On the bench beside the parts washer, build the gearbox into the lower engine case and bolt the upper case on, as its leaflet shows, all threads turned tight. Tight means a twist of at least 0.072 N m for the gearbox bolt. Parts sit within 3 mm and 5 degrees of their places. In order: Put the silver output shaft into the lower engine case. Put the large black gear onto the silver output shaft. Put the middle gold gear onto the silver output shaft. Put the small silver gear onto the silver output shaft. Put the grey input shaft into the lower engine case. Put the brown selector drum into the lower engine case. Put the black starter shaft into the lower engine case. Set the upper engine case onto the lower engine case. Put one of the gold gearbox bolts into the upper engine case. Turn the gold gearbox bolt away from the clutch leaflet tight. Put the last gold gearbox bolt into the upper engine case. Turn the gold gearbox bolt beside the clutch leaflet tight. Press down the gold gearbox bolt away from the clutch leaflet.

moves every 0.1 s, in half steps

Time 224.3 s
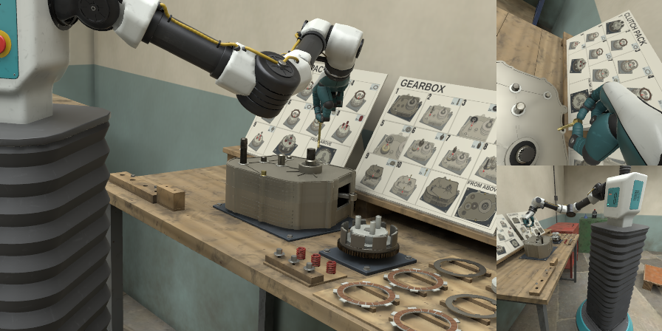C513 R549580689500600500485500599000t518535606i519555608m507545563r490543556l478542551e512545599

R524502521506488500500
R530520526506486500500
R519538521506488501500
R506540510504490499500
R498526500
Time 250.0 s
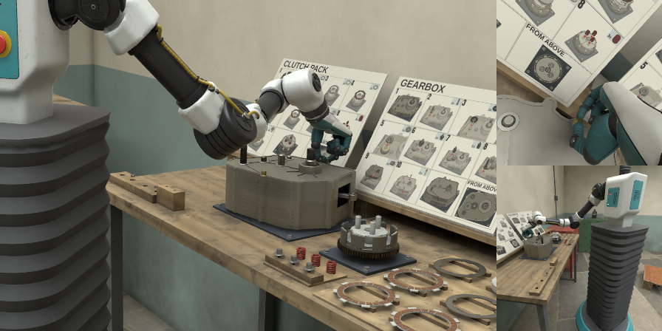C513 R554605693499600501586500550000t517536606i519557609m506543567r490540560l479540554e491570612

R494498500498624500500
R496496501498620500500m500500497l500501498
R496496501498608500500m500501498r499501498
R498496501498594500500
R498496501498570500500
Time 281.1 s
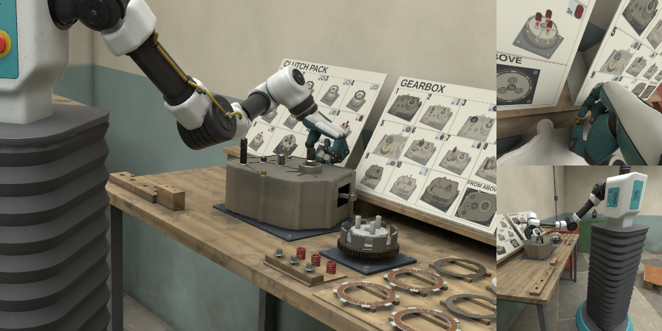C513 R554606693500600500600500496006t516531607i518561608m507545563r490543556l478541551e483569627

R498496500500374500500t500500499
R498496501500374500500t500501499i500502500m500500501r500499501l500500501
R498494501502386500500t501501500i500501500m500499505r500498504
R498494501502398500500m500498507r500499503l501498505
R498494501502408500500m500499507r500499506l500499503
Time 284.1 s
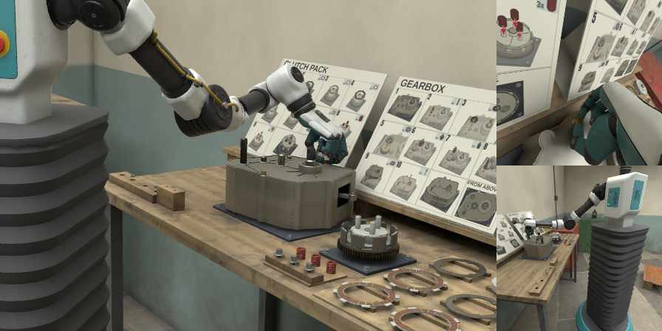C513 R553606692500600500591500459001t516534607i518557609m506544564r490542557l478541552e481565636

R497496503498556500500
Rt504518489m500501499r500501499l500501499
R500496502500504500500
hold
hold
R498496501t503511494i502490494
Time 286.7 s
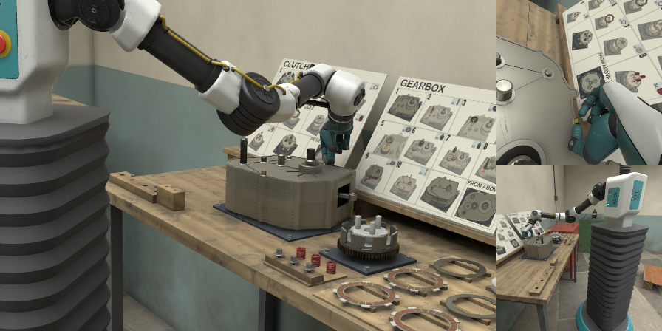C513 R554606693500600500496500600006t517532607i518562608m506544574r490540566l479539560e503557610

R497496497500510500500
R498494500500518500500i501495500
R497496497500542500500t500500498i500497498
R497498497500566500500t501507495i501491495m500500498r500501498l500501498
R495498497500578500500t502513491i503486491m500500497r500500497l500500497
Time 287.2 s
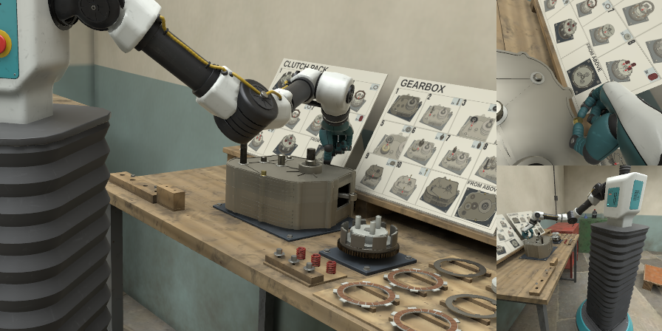C513 R554606693500600500525500597001t517535606i518558608m506544574r490540566l479539559e502560605

R497496497500586500500t502514491i503485490m500500497r500500497l501500497
R495496497500590498500t502515491i503483489m500500497r500500497l501500497
R494496499499598498500m500500497r500500497
R494496499498608500500i503483489m500500497r500500497l500500498
R496496501498620500500m500500497r500500497l500500498
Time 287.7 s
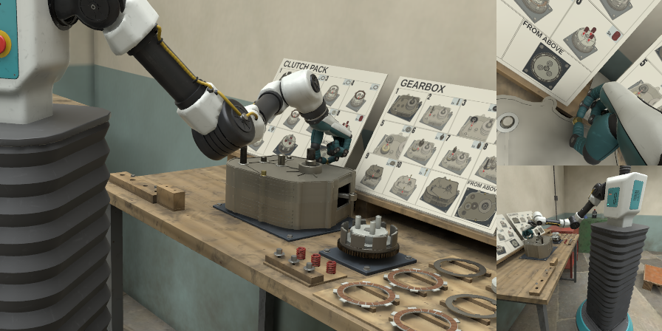C513 R554606692500600501588500548000t518536606i519558608m506544568r490540561l479539555e490570612

R496496501498622500500
R495496503498618500500t502516491m500500497r500501497l500501498
R497496503498604500500
R497496503498592500500m500500497
R499496504500566500500i503486491m500501498r499501499l500501499
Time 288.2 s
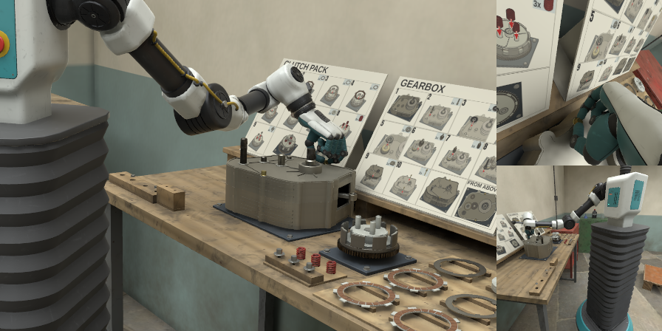C513 R553606692500600500590500456000t517535606i519555607m507544564r490541557l479540552e481563639

R499496504500532500500
R500496502500510500500
Rr500502499l500501499
hold
Rt503512494i502490494r500501500
R500496502t501504498i501497498r500499500l500499501
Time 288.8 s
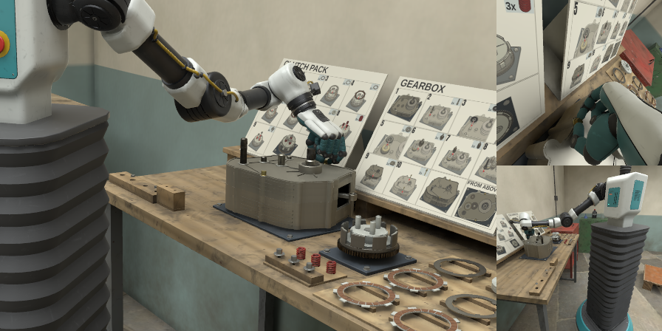C513 R553606692501600500582499443000t516535606i519556608m507545563r490543556l478542551e480559644

R500496500500490502500t500499500i500501500
R500496500500462502500t500496500i500503500r500499500
R500496498500432502500t500496502i499504500
R499496496500410502500t500497501
R499496496500394500500t500500499i499503500m500499503r500499502l501500501
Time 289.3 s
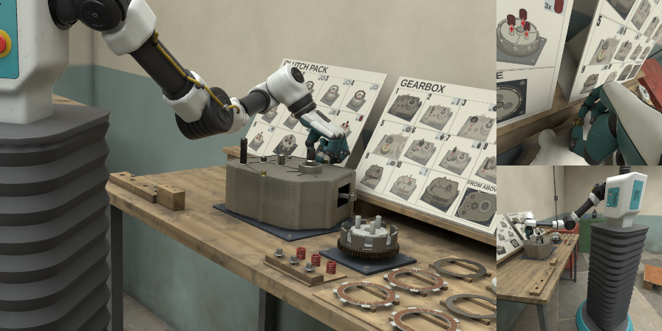C513 R554606693500600500596500471006t516531607i518559608m507545563r490542556l478541551e482567632

R499496498500380500500m500499504l501499502
R498496500502374500500
R500494502502376500500t501501500m500500504r500500502l500500503
R498496501502388500500m500500505r500498503l500500503
R497494503502402500500m500500505r500500505l500500503
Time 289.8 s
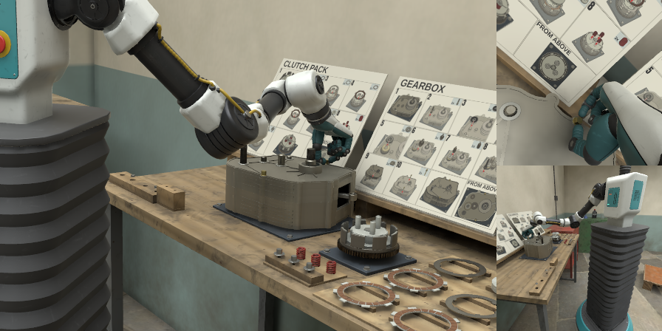C513 R554606692501600500574500567006t517532606i518562608m507544568r490541559l478540554e495567607

R497496503501408502500m500500502r500500504
R500494502501414502500m500500502r500501503l500500502
R500494502501416502500m500500502r500500502
R498494501502430500500r500500502
R498494501502460500500m500500502l501500501
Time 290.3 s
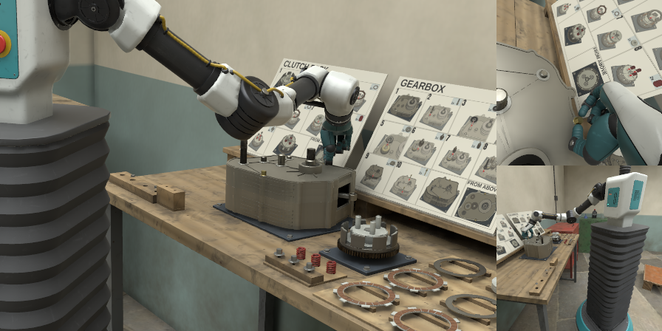C513 R554606693500600500502500600005t517532606i518562608m507544573r490540565l478540558e503558609

hold
hold
R497496497500500500500l500499501
hold
Rt500503500i500496500
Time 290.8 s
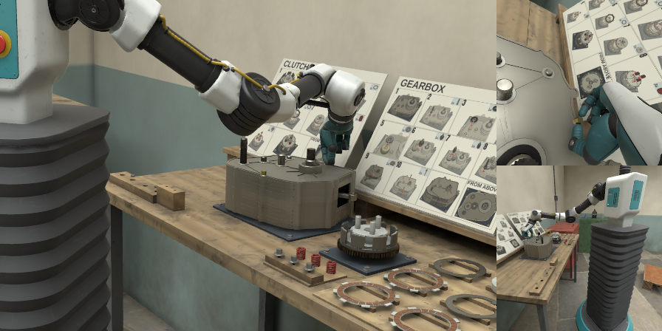C513 R554606693500600500496500600005t517532606i518562608m507543574r490540566l478539559e503557610

R496496499500492500500t500505500i500495500
R496496499500486500500i500495500
R496496499500494500500i500499500
R496498499500512500500t501502498i501495497m500500499r500500499
R495498497500540500500t501508494i502489493m500500497r500500497l501500497
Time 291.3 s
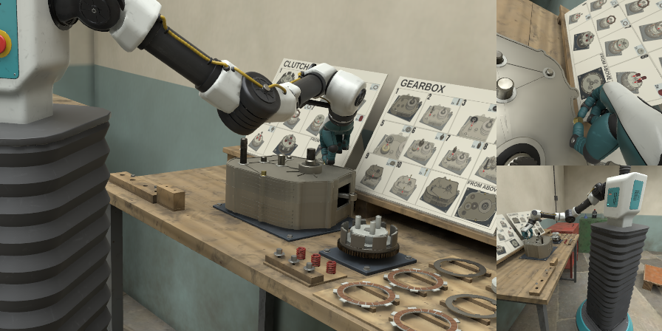C513 R554606693500600500497500600000t517536606i518558608m507543574r490540565l478539559e503556611

R495498495500564500500t502514490i503484489
R492496492500578500500m500500497r500500497
R488496489500584500500t503515492i504483490m500500497r500500497l501500498
R485496488500582500500m500500497r500500497l501501498
R481498487500574500500t503514492i503482489m500500497r500500497l500500498
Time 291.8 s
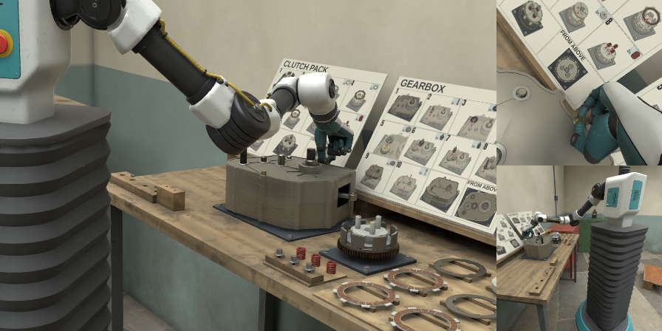C513 R554605693500600501559499581000t517538605i518560610m507544569r490540560l479540555e498565603

R479500486498564500500m500500497r500500497l500500498
R478502488498556500500
R480504491498550501500i505479486m500500497r500501498l500501498
R481504493498546501500m500500497
R483504494498544501500
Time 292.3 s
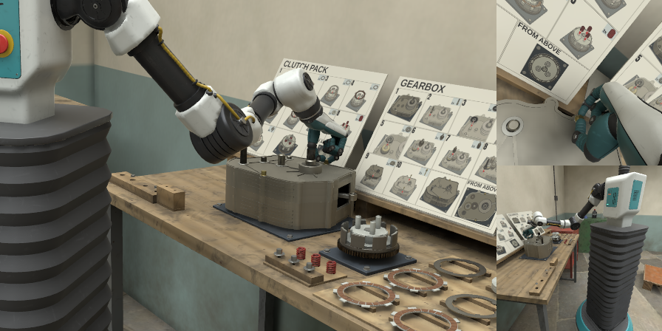C513 R552605692501600501589499546000t517542604i517564611m507544564r491541557l479540552e490571609

R483504494498542501500m500501498r499501499l500501499
R483504494498542501500
R483506496498540501500r500501499l500501499
R483506496498534501500r500502499
R483504496497520503500
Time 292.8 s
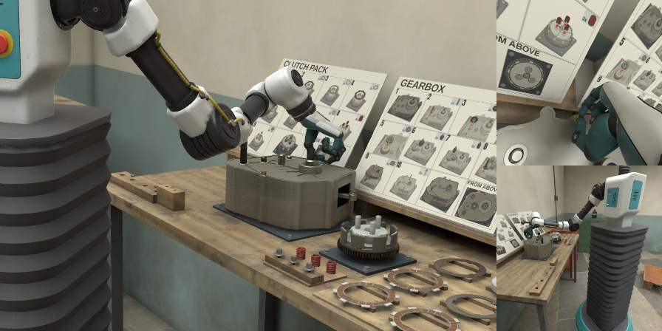C513 R552605692502600501599498516000t517542604i517564611m507545563r490542556l478542551e484572619

hold
hold
R495502497500502502500t502506496i504483491
R506498500t501502499i501494498
R508490502t499499500i499502500
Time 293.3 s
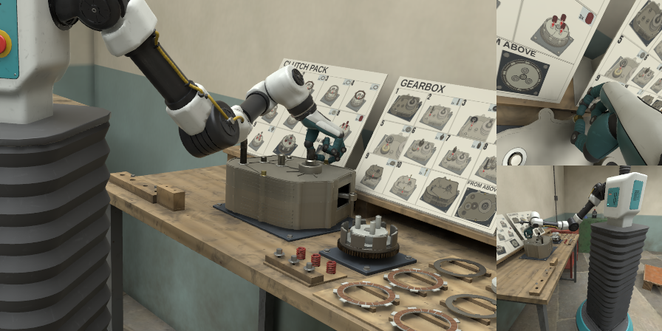C513 R552605692500600501599500514000t517540604i519562611m507545563r490543556l478542551e484571621

R508482502t499498500i497505500
R506466501t499495500i498507499m500500501
R502458500t500488502i499508498m500499505r500499502l500499501
R498466501t500488503i499504498m500499506r500498506l501498505
Rt501491502i500501498m500500506r500499504l500499504
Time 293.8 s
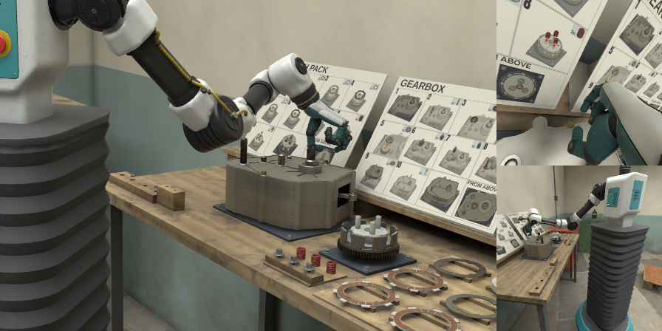C513 R554598693500600500599500514015t516528606i517571609m507544568r490541560l479540554e486569623

Rt500495501m500500506r500497504l501498504
Rt500497500i500499499m499500505r500498504l501498503
R498496500l501499503
Rt500499501i500501502
Rt501494508i498508510m500500501
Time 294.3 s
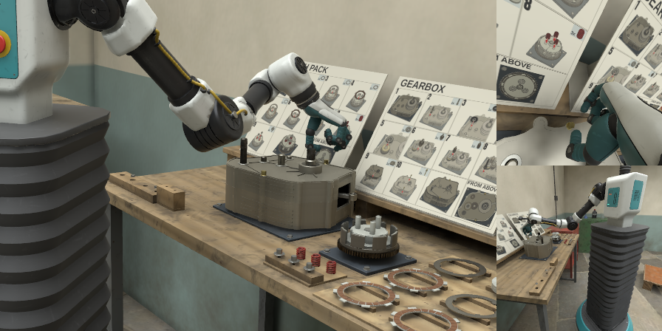C513 R554598693500600500599500514018t517524607i517571608m506544574r490539564l479538558e486569623

Rt501482516i498521516
Rt501473515i499527513r500501501
Rt499472507i501521505l500500501
Rt499483501i501509500r500501501
Rt498493499i501505499
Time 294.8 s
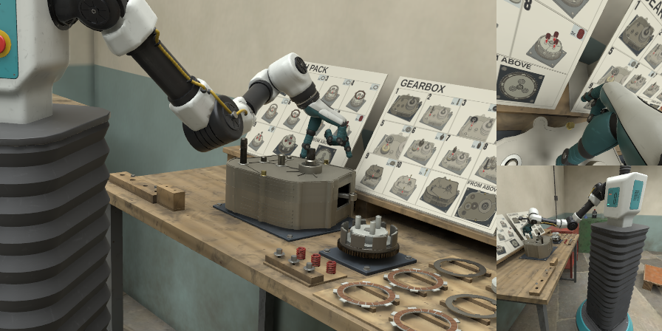C513 R554598693500600500599500514071t516488623i516604624m506544574r490540566l479539559e486569623

Rt498497499i500503499
hold
Rt499512501i499488501
Rt500511501
Rt500514500i500487500
Rt500511500i500489500
Rt500513500i500488500
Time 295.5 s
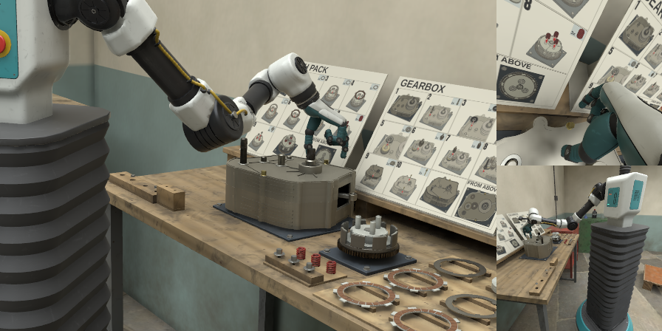C513 R554598693500600500599500514043t515506624i515585625m506544574r490540566l479539559e486569623

Rt500514500i500488500
Rt500512500i500488500
Rt500510500i500488500
Rt500508500i500489500
Rt500509500i500494500
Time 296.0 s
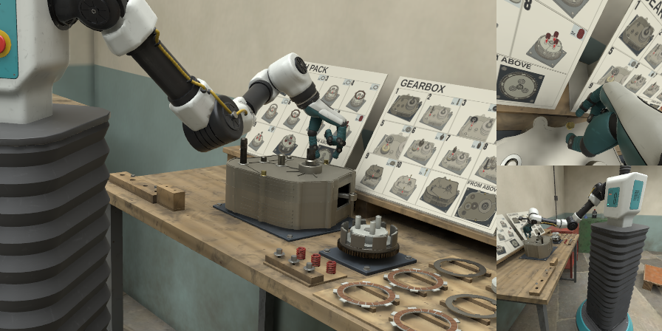C513 R554598693500600500599500514017t515523624i515567626m506544574r490540566l479539559e486569623

Rt500501499i500496499
Rt501510497i502486496m500500498r500500499l500501499
Rt500502500i500497500m501500500r500500501l500501500
Rt501511498i502491498m500500499r500500499l500501499
Rt499499502i499506502m500500501r500500501l500500501
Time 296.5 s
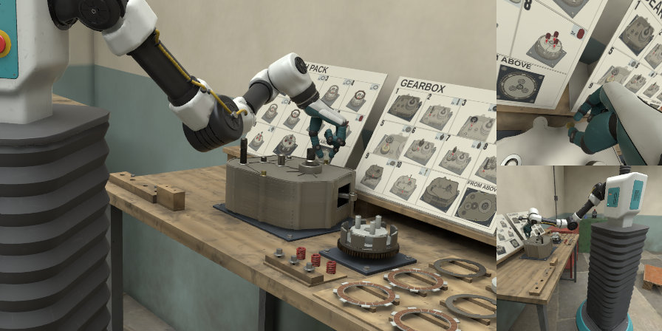C513 R554598693500600500599500514004t516531623i516558624m507543573r490540566l479540559e486569623

Rt499498501
R498496500500492500500
R498496500500476500500
R499496498500464500500
R497498497500460500500
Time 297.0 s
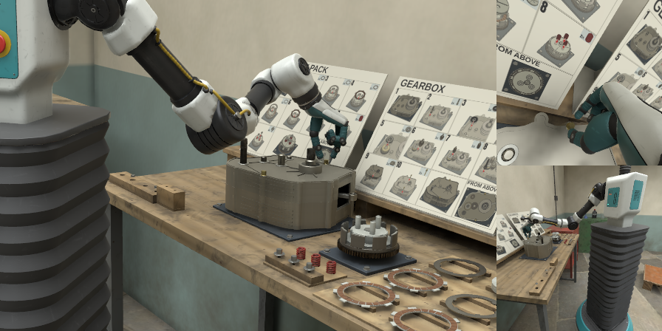C513 R554598693500600500595500531009t515530624i515563626m506544574r490540566l478539560e488569619

R497498497500460500500
R498496500500462500500
R500496500500462500500
R498498500502460500500
R498498500502460500500
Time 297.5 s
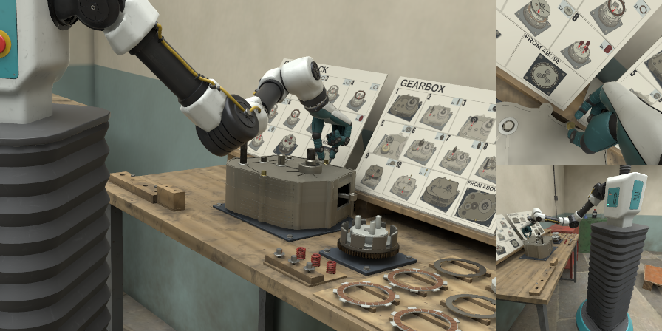C513 R554599693500600500579500562009t515530624i515563626m506544574r490540566l478539560e494567610

R498496500502462500500
R498502500500470500500
R497512497500484500500
R496516499
hold
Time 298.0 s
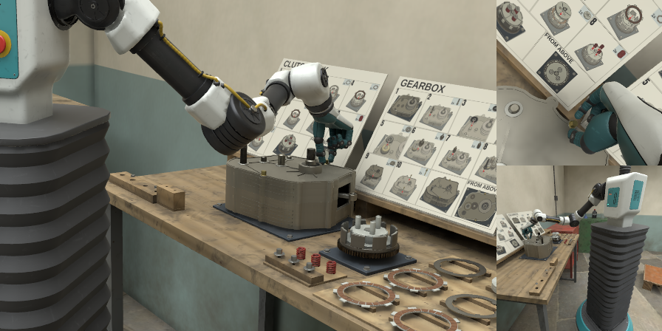C513 R554601693500600500567500574009t515529624i515563626m506544574r490540566l478539560e497566606

hold
hold
R498498500500518500500t500505500i500495500
R498500500500532500500
R498500501500526500500i501494500
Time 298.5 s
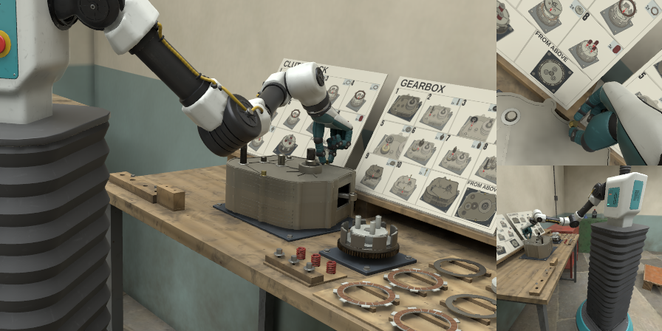C513 R554601693500600500576500565003t514533624i516559626m506544574r490540566l478539560e495567608

R498500501500512500500t501504500i501494500
R498500500500504498500t501504500i500494500
Rt501500500i500495500
R498500500500502500500t502511496i502488495m500500499r500500499l500500499
Rt503523491i504477489m500500497r500500497l501500497
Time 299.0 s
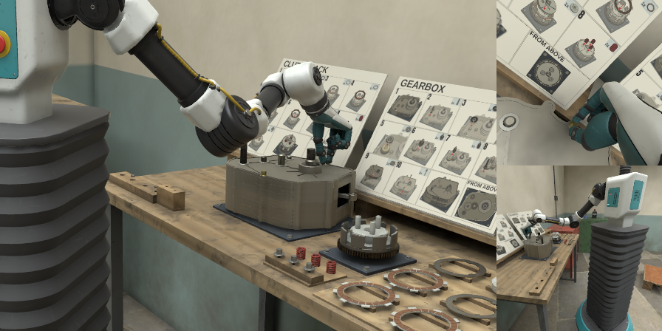C513 R554601693500600501578500562000t514534624i516554626m506544573r490540566l478539559e494568609

R496500499500502500500t504531486i506471483
R496500499500502500500m500500497r500500497l501501497
Ri505471484m500500497r500500497
Rm500500497r500500497l500500498
Rm500500497r500500497l500500498
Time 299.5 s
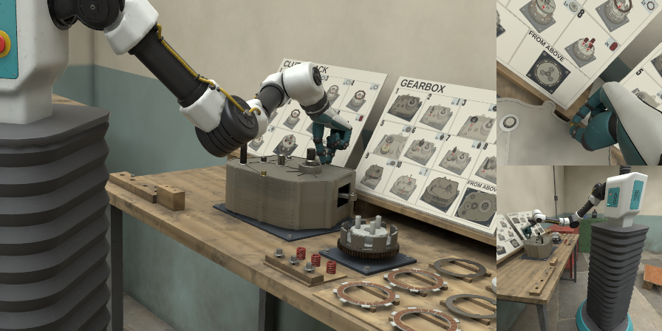C513 R554601693500600500579500561000t514536624i516554625m506544569r490540561l479540555e494568610

hold
Rm500500497r500501497l500501498
R496498499500508500500
R496500499500520500500m500500497l500501498
R498500500500530500500t505529487r499501498
R498500500498534500500
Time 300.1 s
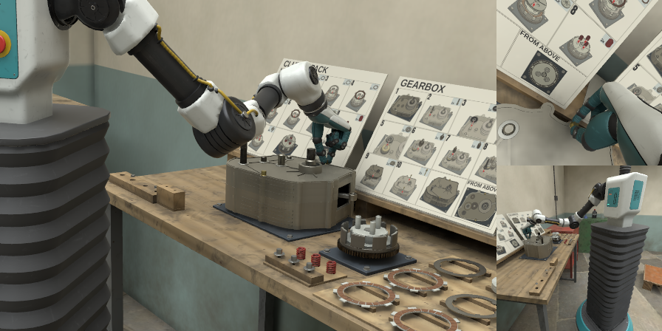C513 R554602693500600501584500554000t512536623i516554625m506544564r490541557l479541552e492569612

R496500499499534498500t507529487m500501499r500501499
R498498500499534498500
R498498500500534500500
R498498500500534500500
R496498499500526500500t511529487r499501499
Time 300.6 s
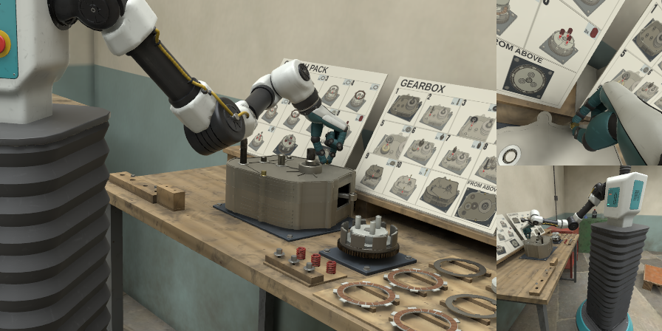C513 R554602694500600500597500525000t509536623i517553625m507545563r490542556l478541551e487570620

hold
R497498497
hold
Rt514529487
hold
R495498495500504500500
R494498492500510500500
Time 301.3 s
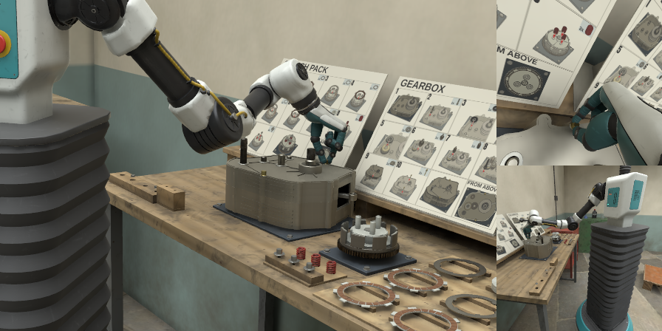C513 R554602694500600500598500519000t509537623i517553625m507545563r490543556l478541551e486570622

R494498492500512500500
R492498490498512500500t515529487
R491498487498512500500
R489498485498510500500
R490498483500508502500
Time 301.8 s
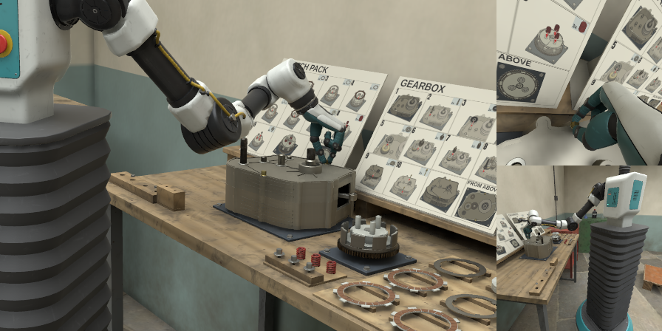C513 R553602693501600501600499509000t510538623i517555626m506545563r490543556l478541551e485570623

R490498481498508501500
Rt508526488
R490498491
Ri505468483
Rt507515493
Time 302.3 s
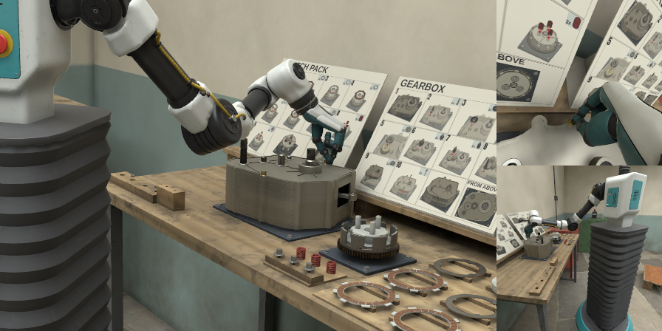C513 R554602692501600501600499506000t511551618i517555626m507545563r490543556l478541551e485570622

Rt507512494
R487498493
R486498492
R484500492
R482500491
hold
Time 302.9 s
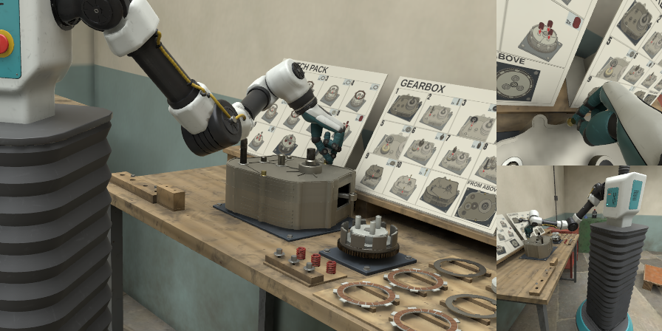C513 R553601692501600501600499506000t512552618i518557626m506545563r490543556l478541551e485571622

hold
hold
R482500489
R480500489
R480502489
R480502489i505466482
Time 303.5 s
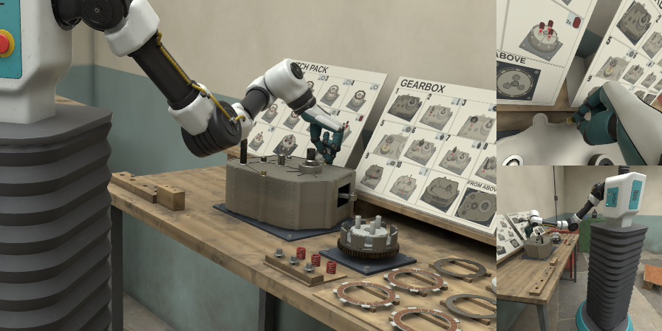C513 R553601691501600501600498506000t512553618i518558627m506545563r490543556l478541551e485571621

R478502488
R479502486t506509495
hold
R481502487497502503500
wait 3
R481504485
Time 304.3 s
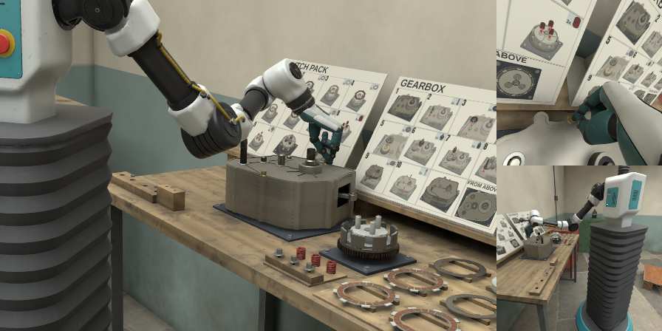C513 R552601691501600502600498506000t513555617i517561627m506545563r490543556l478541551e485572620

R482504483
hold
R482504483
hold
hold
R489500487t504504498i504465484r500500501
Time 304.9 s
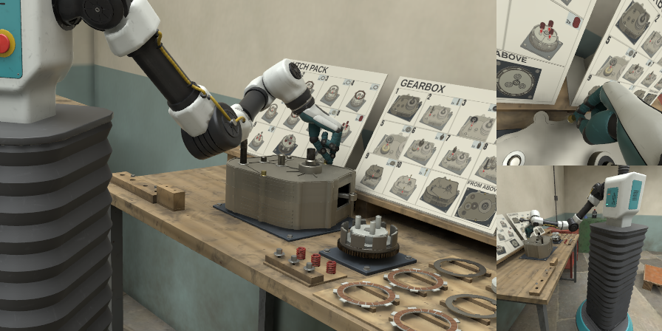C513 R552601691502600502600498506000t514555616i518562628m506545563r490543556l478541551e485572619

R494498492t502492503i501480492m500501503r500499504l500500502
R499496496t501478507i499498497m500497507r500498508l501497505
R502492499t502474507i499505498m500499507r500499506l500498504
R506488508t501481505i498510500m500499507
R510490509m500500505r500500502l500500502
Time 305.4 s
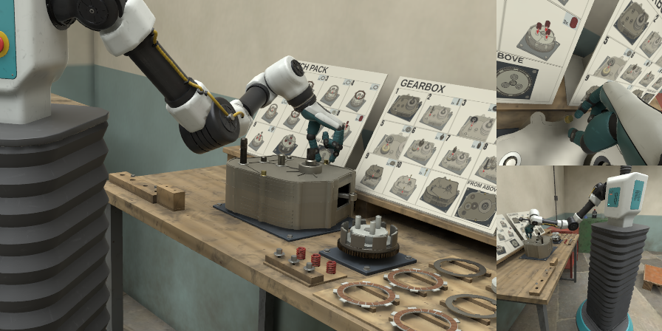C513 R552600691500600500600500505010t515530624i516565625m507543572r490541563l478539556e485570622

R508492510i499502500m500500502r500500502
R504492509m500500501r500500502l501500502
R497492512l501500502
R491492512r500499501
R489494512
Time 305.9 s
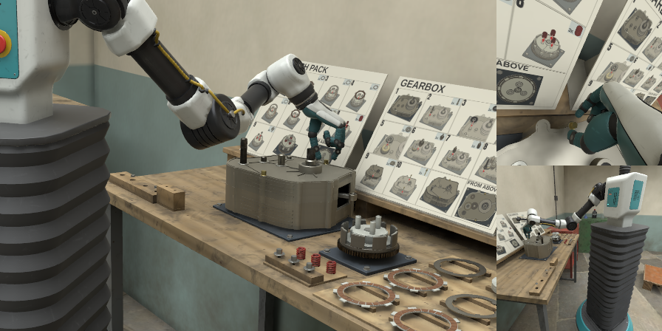C513 R553599694500600500600500505012t515528625i515566625m507543574r490540566l479539559e485569626

R487500509
R490504506
R493504502
R496502499
R496502499
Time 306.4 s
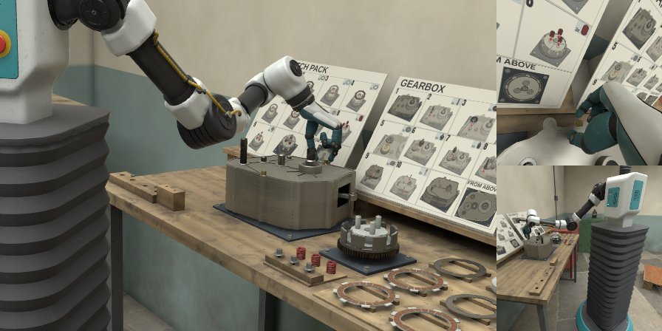C513 R552601696500600500600500505012t515528625i515566625m507543574r490540566l479539559e483569628

hold
hold
hold
R493496496
R489498493
R490498491
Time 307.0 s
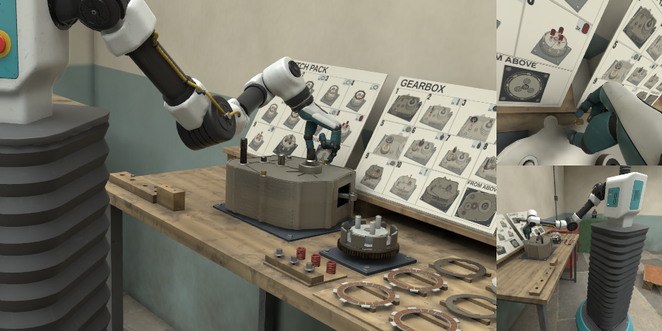C513 R551601695500600500600500505012t515528625i515566625m507543574r490540566l479539559e483570627

R490496491
R492496492
R492498490
R493498486i499497500
R494496484i499496500
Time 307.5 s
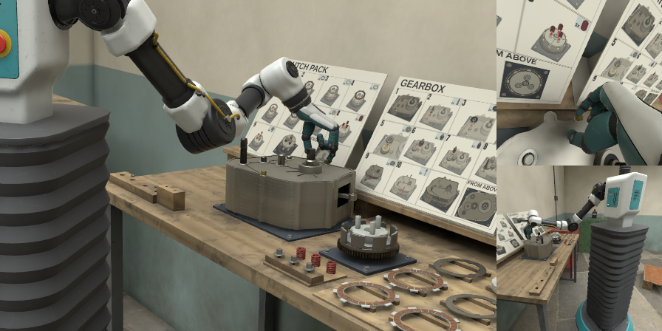C513 R550601694500600501600500506013t515528625i516570626m507543574r490540566l479539559e483571625

Ri499494499
R497498487i499493499
Ri499491498
Ri499491498
Ri499490498
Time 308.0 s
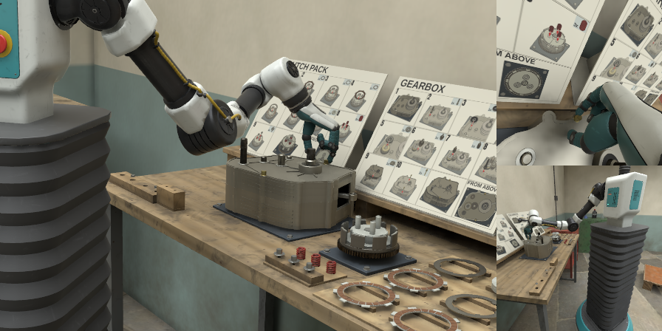C513 R550601694500600501600500506013t515528625i516570626m507543574r490540566l479539559e483571624

R495498486i499490498
R494498482i499489497
R495498478i499488497
R492496483
R493496494i500490498
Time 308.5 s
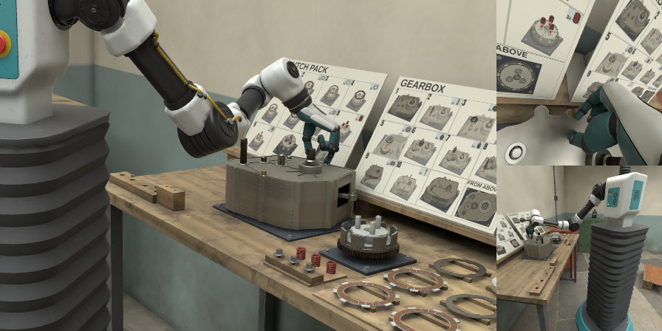C513 R549601690500600500600500506008t515528625i516560624m507543574r490540566l479539559e484572621

Ri499497499
R500498502i499505501
Ri499507502
Ri498509502
R500496500i498510502
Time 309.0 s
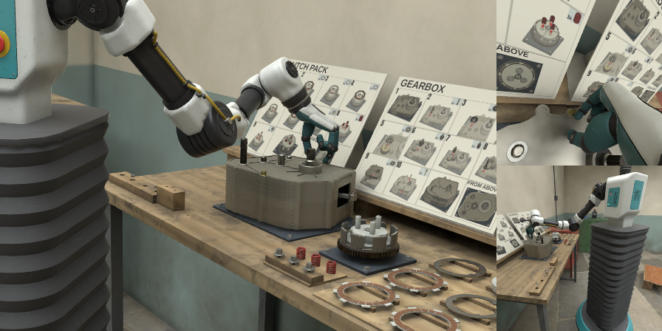C513 R549601690500600500600500505010t515528625i515564625m507543574r490540566l479539559e484572621

R500492500i499509501
R498486500i500502500
R496482501500494500500i500498500
R495484503500488500500
R496488507500480500500i500498500
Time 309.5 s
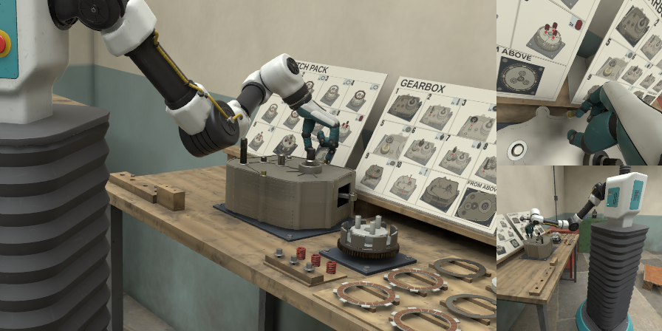C513 R549599691500600500599500511012t515528625i515567626m507543574r490540566l479539559e485571621

R497494512500472500500
R497496518500468500500
R496498517500470500500
R496502515502476499500
R495506511502482499500
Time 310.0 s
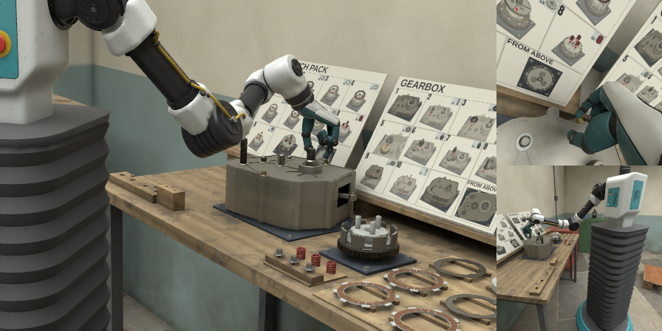C513 R549599695500600500594500534012t515528625i515566626m507543574r490540566l479539559e486571619

R497508505
R498506500
R497506495500500500500
hold
hold
R499500496
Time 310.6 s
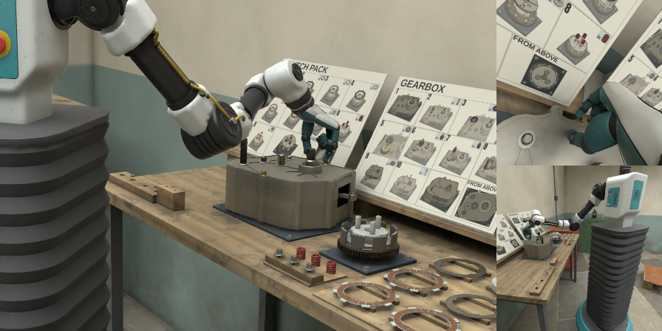C513 R549601695500600500593500537011t515528625i515566626m507543574r490540566l479539559e486572618

R499502496
R500502494
R500502492
R502502490t499499500
R501502488
